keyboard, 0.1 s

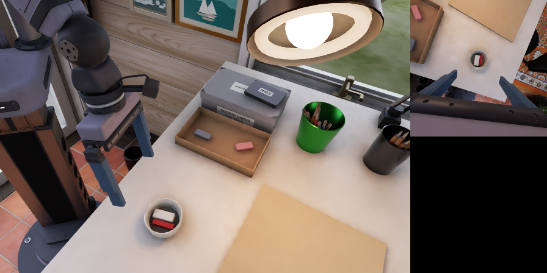R -115 463 349, 18 98 -12, -25 -8 -97, 128. Camera 599, 5 70 71, 100 -7 0

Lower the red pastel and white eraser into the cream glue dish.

esc
